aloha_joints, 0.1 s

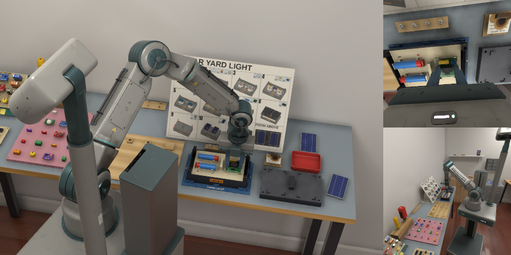R joints 90 50 -41 101 44 47 -80, -191 -458 53, 1 0 -100, -95 -31 -1, 33. Torso joints 551. Base. Camera -643 791 1453, 32 -65 -69, -88 -47 3
[1.565, 0.870, -0.716, 1.763, 0.767, 0.817, -1.402, 0.30, 0.551, 0.000, 0.000, 0.000]

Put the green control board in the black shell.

[1.566, 0.871, -0.715, 1.763, 0.768, 0.817, -1.403, 0.35, 0.551, 0.000, 0.000, 0.000]
